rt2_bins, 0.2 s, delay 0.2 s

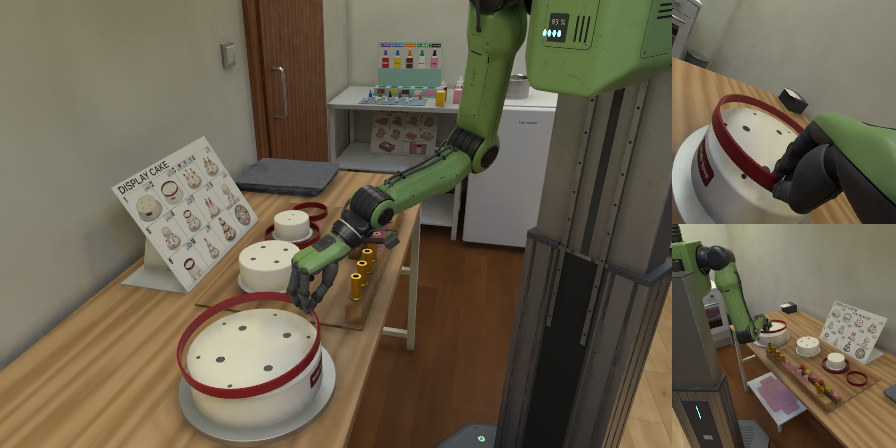R 453 -239 126, 28 -2 -96, 96 -10 28, 0, tips 15 40 123, 23 51 125, 6 53 124, -10 43 56. Base. Camera 856 431 676, -52 -73 -44, -81 59 -3

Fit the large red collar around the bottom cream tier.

0 124 127 122 128 124 130 255 128 128 128 128 128 128 128 128 128 128 128 128 128 128 128
